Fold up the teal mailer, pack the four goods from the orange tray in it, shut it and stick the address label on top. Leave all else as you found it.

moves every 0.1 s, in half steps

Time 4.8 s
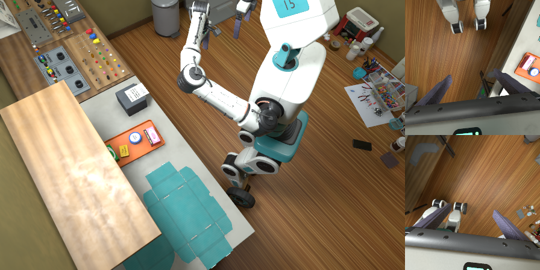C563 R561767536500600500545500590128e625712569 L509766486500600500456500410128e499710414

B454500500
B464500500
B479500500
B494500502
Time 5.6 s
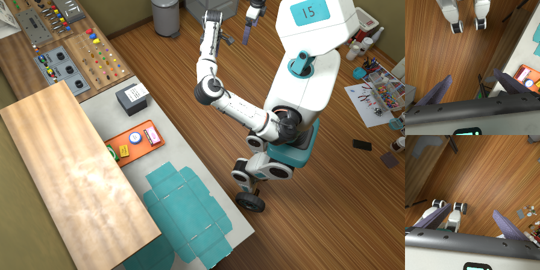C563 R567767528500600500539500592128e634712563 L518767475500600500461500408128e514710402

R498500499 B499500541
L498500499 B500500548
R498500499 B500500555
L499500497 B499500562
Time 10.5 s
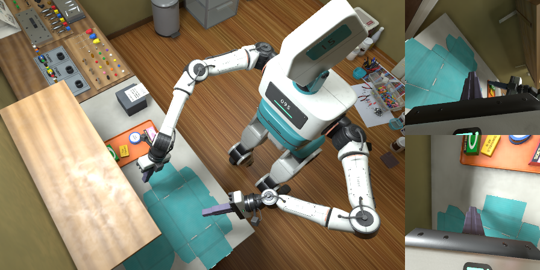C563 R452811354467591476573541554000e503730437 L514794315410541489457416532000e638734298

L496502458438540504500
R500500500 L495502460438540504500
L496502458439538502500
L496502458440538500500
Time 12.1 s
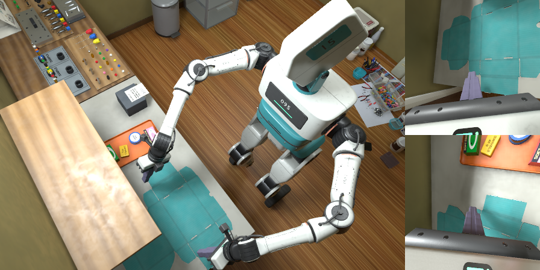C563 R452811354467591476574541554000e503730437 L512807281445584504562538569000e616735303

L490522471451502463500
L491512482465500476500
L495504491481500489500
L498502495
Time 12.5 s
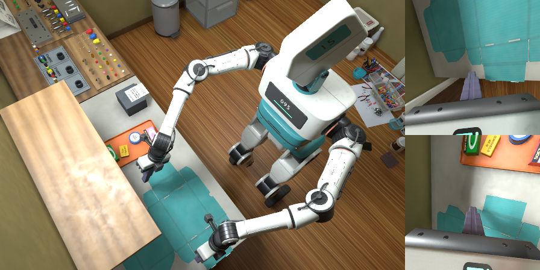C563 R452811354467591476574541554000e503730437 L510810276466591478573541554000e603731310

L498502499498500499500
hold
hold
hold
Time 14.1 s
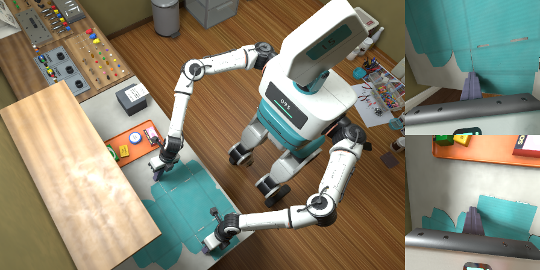C563 R461831362468592477574540555000e500735443 L517830285468592476573540555000e606736308

R538502547502500496500 L539506552504500495500
R539504548504500495500e487494545 L540506550e527498486
R538502547e488500548 L538506549504500495500e529504485
R537502544502500496500 L538506549504500495500
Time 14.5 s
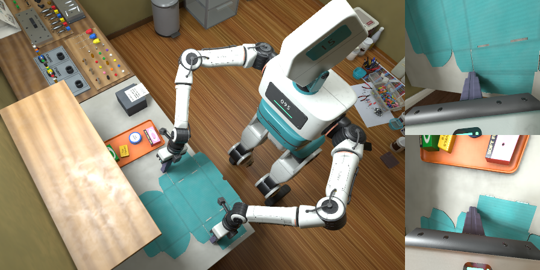C563 R470831374470593478575538555000e497733453 L526830297470593477574538556000e613734305

R536502546502498496500 L538506549
R538502547503498495500 L538506549504502495500
R537504544 L538506547
R528504533504502497500 L528506538503500495500
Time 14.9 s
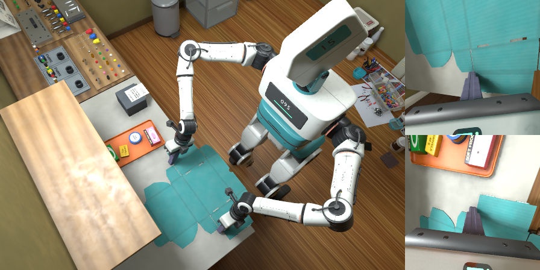C563 R478831384471593478575536556000e495730463 L534830307471593479575536555000e617731303

R517504524e498504519 L521506526
R507502512e497514516 L511506514
R504498506502500496500e498512514 L506500505
R499476497501498489500e499498515 L502472501
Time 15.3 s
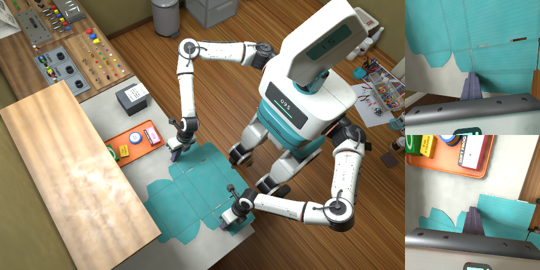C563 R480830386474594479576533556000e495732466 L536830310472594479575535556000e617731303

R500452491498496481500e501484516 L497442501503500499540
R514452485497498479500 L501440516502500501540
R531470477497498479500 L512458535500500500540
R553488463496496480500 L523474560498500499540
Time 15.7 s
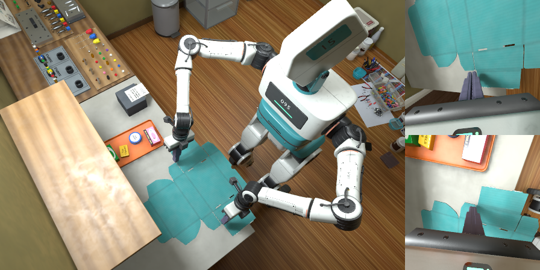C563 R484822382489597477579523557000e495730468 L538818315472594479575535556013e620725303

R570498456496498480500 L530482581501500498540
R577502455497498479500 L536488592501500498540e483478512
R578502453497498479500 L537490595500500500534e474478517
R578504453497498479500 L536492597
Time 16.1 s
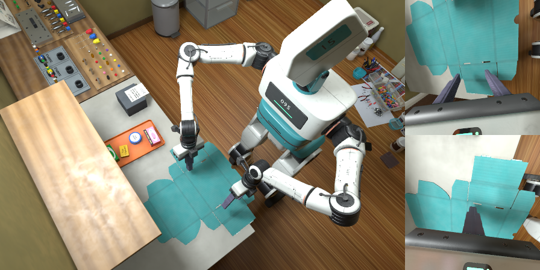C563 R499822373503597475581512558000e495732461 L544816333472594479575535556076e617720306

R578506453496496480500 L534494596
R570514456496496480500 L529504592
R558520461497498483500 L523520586
R538516476499500488500 L515536580e434518537
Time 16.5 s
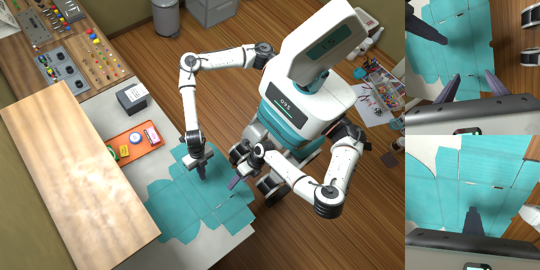C563 R515825363518595473580502559000e497738452 L551817354472594479575535556076e606720311

R519508489498500495500e503502490 L509542569
R506502496 L505530545
R501500498 L501516521
R501500498 L499506506
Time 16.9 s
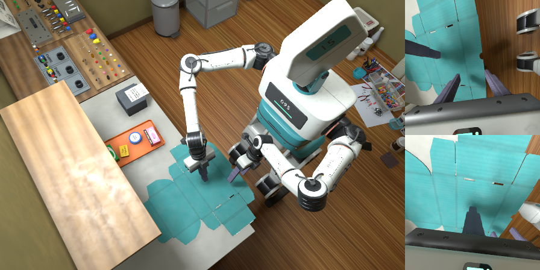C563 R517826361520594472580500559000e497738451 L552824365472594479575534556076e596725317

L499502502
hold
hold
hold
R499516502 L498526499500498500500
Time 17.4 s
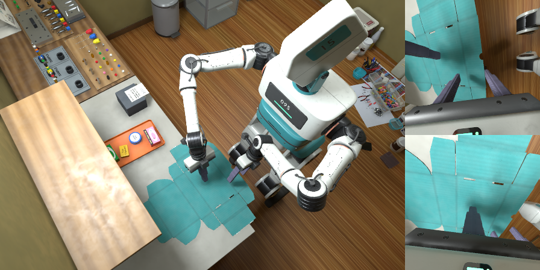C563 R518826361520594472580501559000e497738451 L552824365472594480575534556076e596725317

R502534501500498500500 L496548498
R500540500 L496544498
R500536500 L496528498
R501534503 L492508494
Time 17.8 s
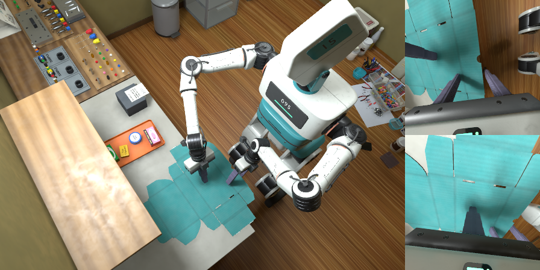C563 R518830361520594472580501560000e497741450 L552832365472594479575535556076e593731318

L487490489
R501536503 L487474489
L490468493
L487466489
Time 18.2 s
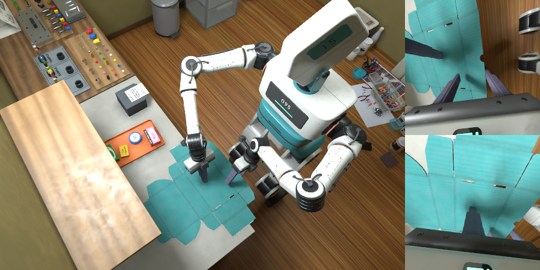C563 R518830361520594472580501560000e497741450 L550827363473594480575534557076e595728317

L482466487e510470498
L476464484
L473466483
L468472478
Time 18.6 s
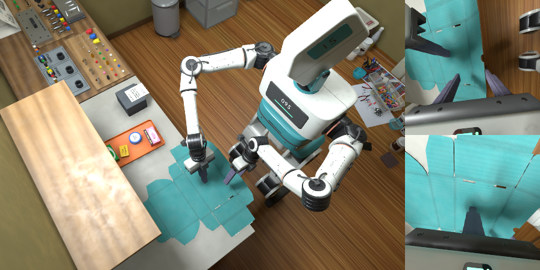C563 R517830361519594471580502560000e497741450 L547820361474594480576533556077e598723316

R503534504504498497500 L465476476
L463482476
L464486474
L465492472
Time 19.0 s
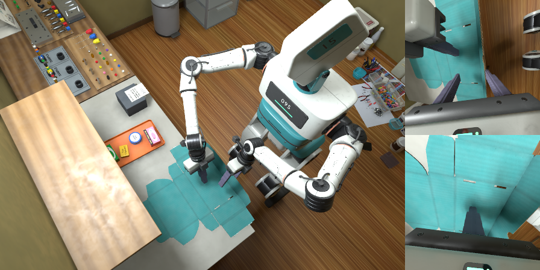C563 R517830361520594472580501560000e497741450 L541816357473594480575534556076e599721315

L463500471
L463508471
L465514472
L468520474
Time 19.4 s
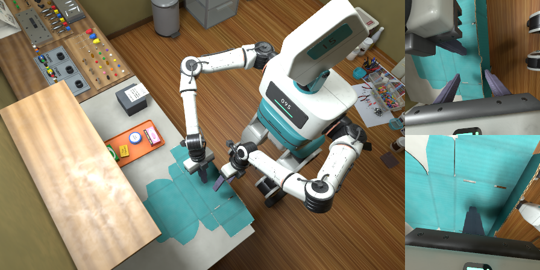C563 R517830361520594472580501560000e497741450 L534817352473594480575533557076e599722315

L475522479
L493510492
L513494506
L523488513e502480505
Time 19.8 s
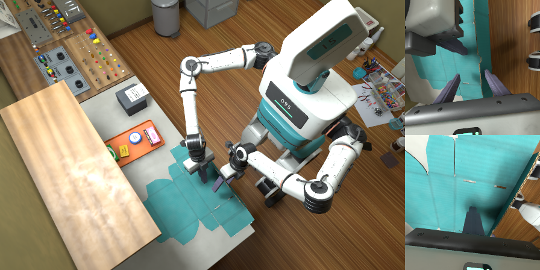C563 R517830361520594472580501560000e497741450 L535818352473594480575534557076e599723315

L524490516
L524494518
L524498518
L515502511
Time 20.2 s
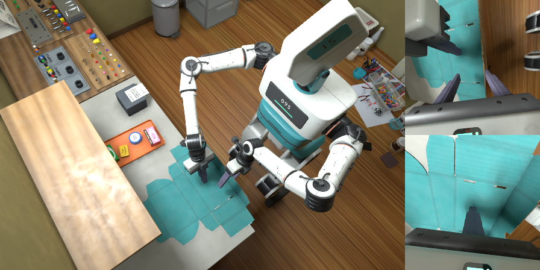C563 R517830361520594472580501560000e497741450 L540816356472594479575535557076e599720315

hold
hold
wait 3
L497504496
L495506496
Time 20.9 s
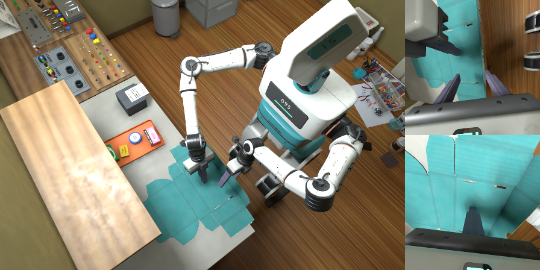C563 R517830361520594472580501560000e497741450 L541816357472594479575534556076e599720316

hold
hold
hold
L496468498520486501540
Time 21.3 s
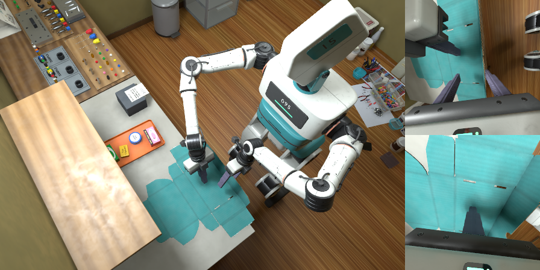C563 R517830361520594472580501560000e497741450 L541816357473594481574533558076e599721315

L497436496540474499540
L497434492547470500540
L499450488547470500540
L499462479547470498540
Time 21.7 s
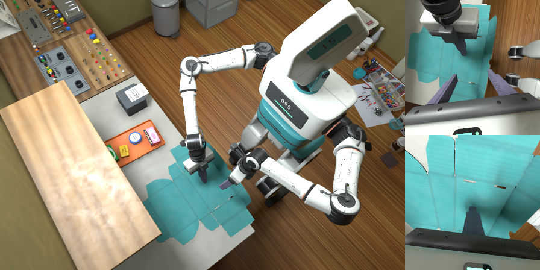C563 R517830361520594472580501560000e497741450 L541802355474596509558508581103e615721306

L500470467549470499536
L501480452548470501500
L502486439547470500500
L502490430545470499500
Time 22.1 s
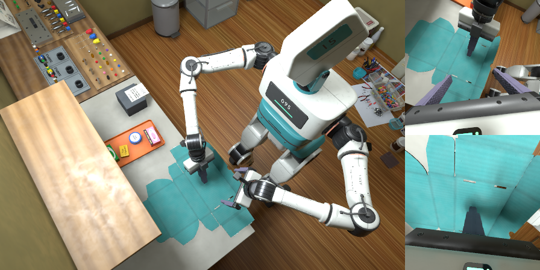C563 R517830361520594472580501560000e497741450 L542798345469589533540480590128e633730299

L503492424545470499500
L503494424547470500500
R505532504503500499500 L500494427547470500500
R505514507502500501500 L493498437547470500500
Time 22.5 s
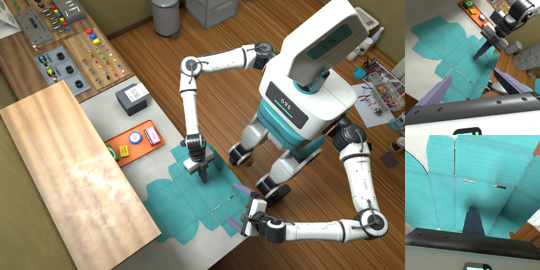C563 R517830361520594472580501560000e497741450 L542795327457571556517445582128e645739297

R509496509499500502500 L484502446547470500500
R521488517498500504500 L473504454547470500500
R529486523496502505500 L462504460545470499500
R536492531496502503500 L447510462545470499500
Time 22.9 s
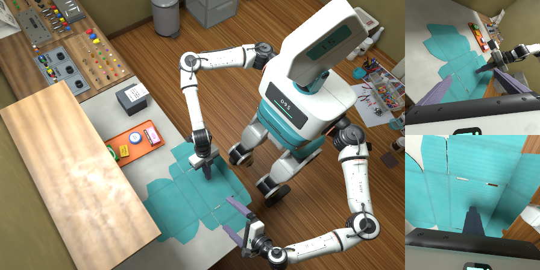C563 R522828365517594470580505560000e496738453 L535796316443548567500419559128e644748298

R539498534498500504500 L438516462545470499500e452544508
R540500532498500504500 L433518464546470502500e449546513
R536502531496500503500 L431516463546468502500
R525518521496500503500 L431516463545468499500
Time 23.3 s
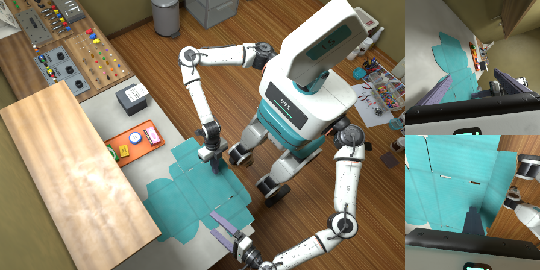C563 R530828372514593467580509559000e496735458 L521799308428524565491404525128e632759301

R515530511498502504500 L436520467542472500500
R507522503 L460532481527482500500
L486546493
L498550499
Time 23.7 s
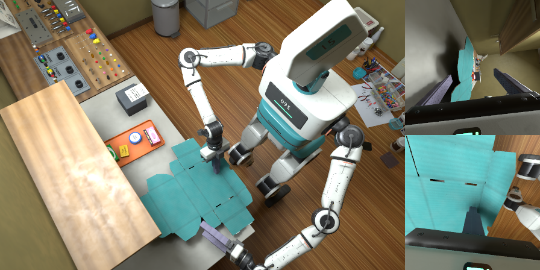C563 R532831373512593466581511558000e496737458 L514807304421514560489401508128e622768306

L499548502
L500530500
L500510500
hold
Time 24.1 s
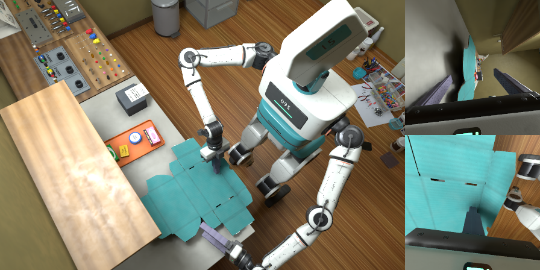C563 R532831373512593466581510558000e496736458 L514812304421514560489401508128e619772309

hold
hold
hold
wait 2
L500498500
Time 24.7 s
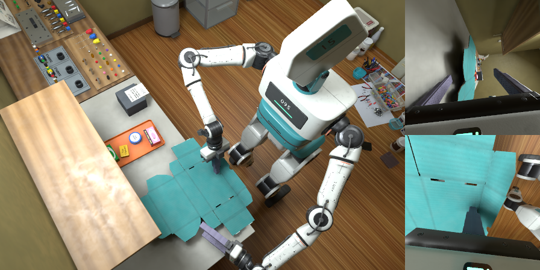C563 R532831373512593466581510558000e496736458 L514812304421514560489401508128e619772309

hold
hold
hold
L483502521
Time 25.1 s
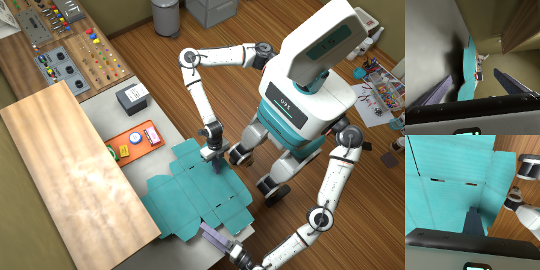C563 R532831373512593466581510558000e496736458 L514812304421514560489401508128e619772309

L468502544
L462500553
L463500549
L461502550
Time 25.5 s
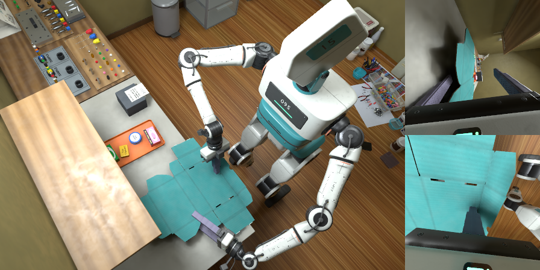C563 R532831373512593466581510558000e496736458 L506812315421514560489401508128e619772309

R500502500 L466500548499500502500
R498486499499500502500 L487488532498500513500
R493470497498500504500 L510478511498500523500
R479472483497500505500e502480496 L522474506495504529500
